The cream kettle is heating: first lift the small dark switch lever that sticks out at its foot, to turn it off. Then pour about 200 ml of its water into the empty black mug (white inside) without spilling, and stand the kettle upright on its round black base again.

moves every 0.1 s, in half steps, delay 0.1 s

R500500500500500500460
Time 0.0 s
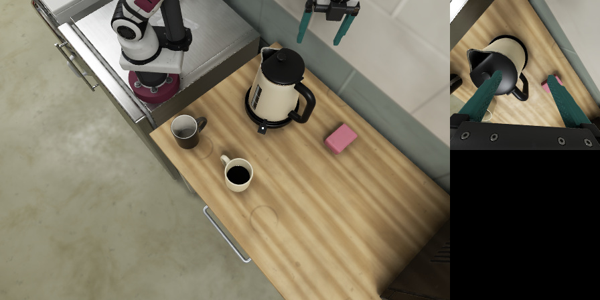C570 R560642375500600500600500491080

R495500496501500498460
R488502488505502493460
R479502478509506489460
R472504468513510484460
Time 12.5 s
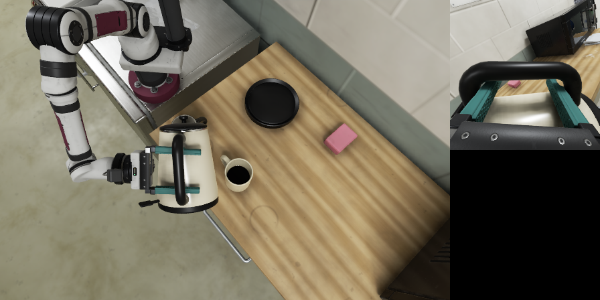C570 R488650293600507498495551414076

hold
hold
hold
hold
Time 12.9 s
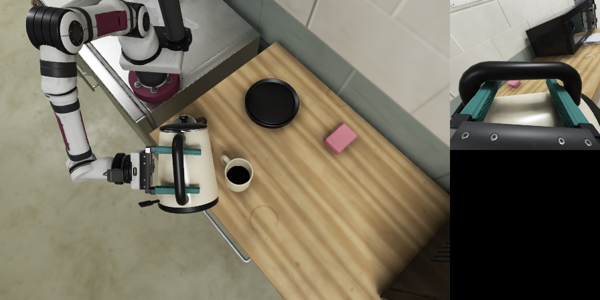C570 R488650293600507498495551414076

hold
hold
hold
hold
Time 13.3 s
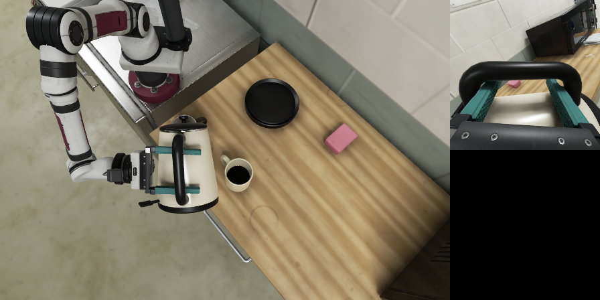C570 R488650293600507498495551414076

hold
hold
hold
hold
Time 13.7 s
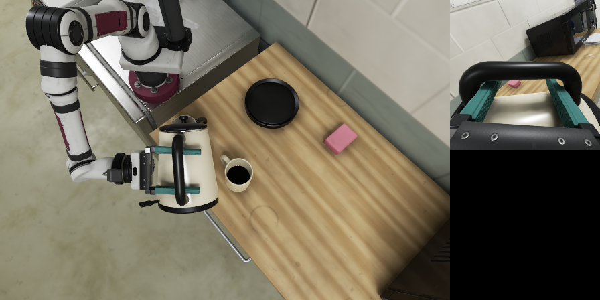C570 R488650293600507498495551414076

hold
hold
R498494506496494500500
R495492511491490501500
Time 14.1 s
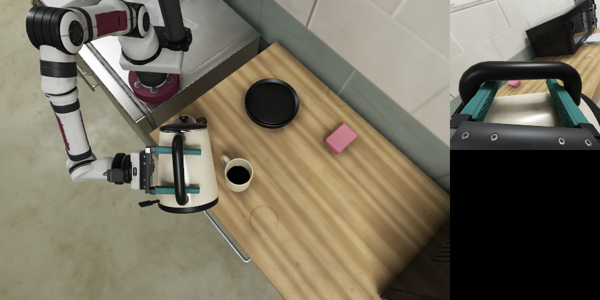C570 R488650293600507498495550414076

R494490513488492502500
R494488513487498501500
R496488514485500500500
R496488515485500500500
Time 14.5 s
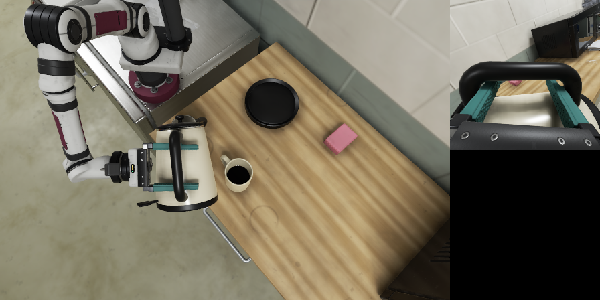C570 R487648296600506502499542409076

R497484516485498500500
R497484518485498500500
R497484516487500499500
R498486514489500500500
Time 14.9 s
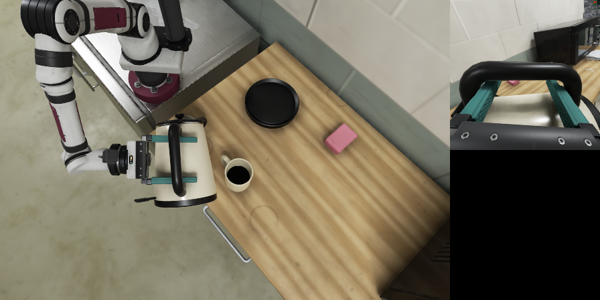C570 R486646299600506501499531405076

R500488511491498501500
R499490508493498501500
R499492506496500500500
R499492506496500500500
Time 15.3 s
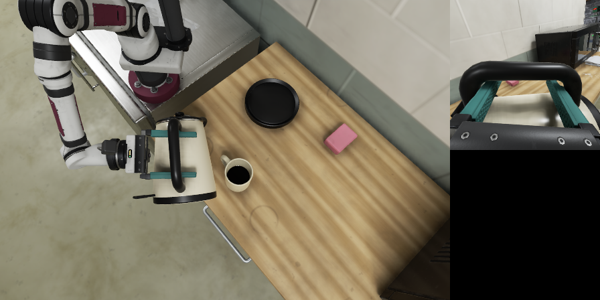C570 R486645301600505501500525403076

R498492504
R498492504497500501500
R499492502496500500500
R499494502
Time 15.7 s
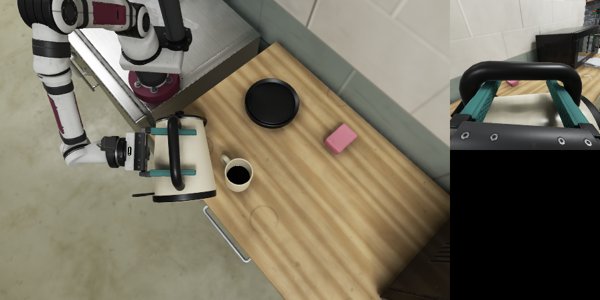C570 R486644302600505501499524403076

R499494502
R499494502497500501500
R501494503
hold
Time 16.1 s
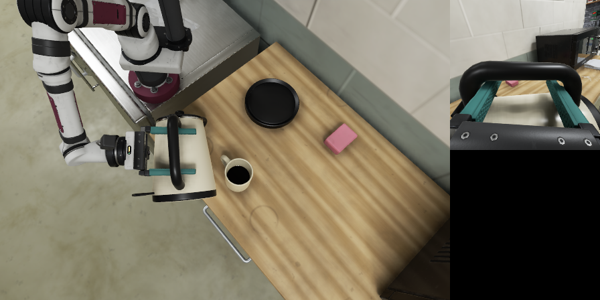C570 R486643303600504501500522402076

R499496502497500501500
R499496502
R499494502497500501500
R499494502
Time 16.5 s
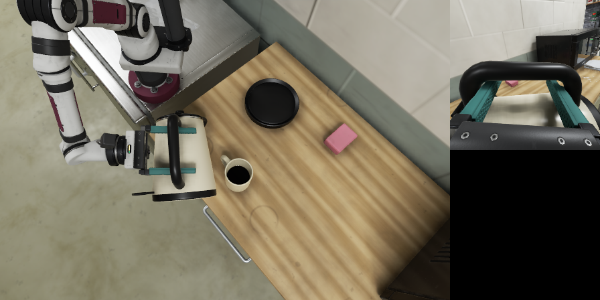C570 R486643303600504501500522402076

R499496502497500501500
hold
R500496500
hold
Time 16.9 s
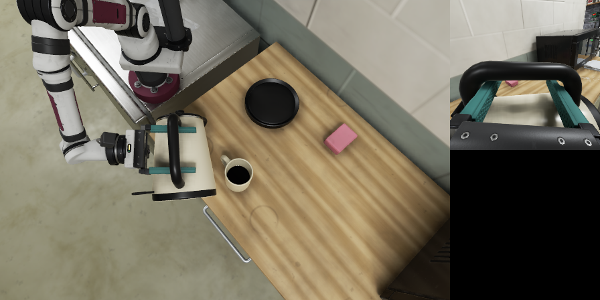C570 R486643303600504500500521402076

hold
hold
hold
R499494502497500501500
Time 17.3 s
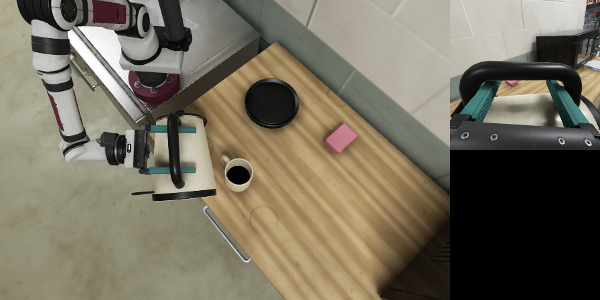C570 R486643303600504501500521402076

R498494504496500500500
R498492504495500502500
R501494503495500502500
R501494503
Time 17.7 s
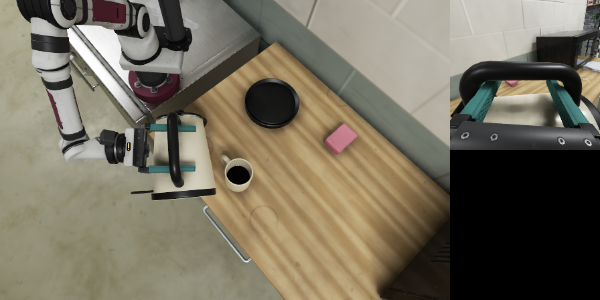C570 R485642304600505500499519402076

hold
R499494502
R499494502497500501500
R499494502496500500500
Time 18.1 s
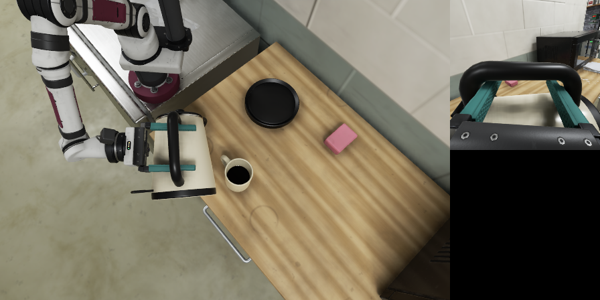C570 R486642304600505500499519402076

hold
R499496502
hold
R499494502497500501500
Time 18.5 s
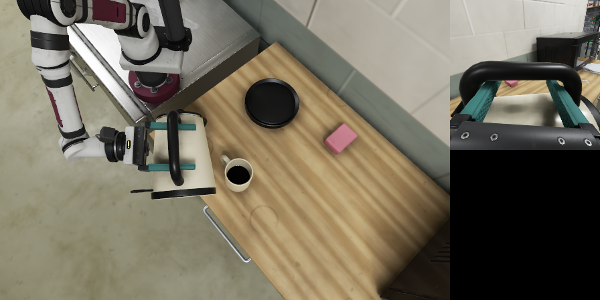C570 R485642305600504500500517402076

R499494502
R499494502496500500500
hold
R499496502
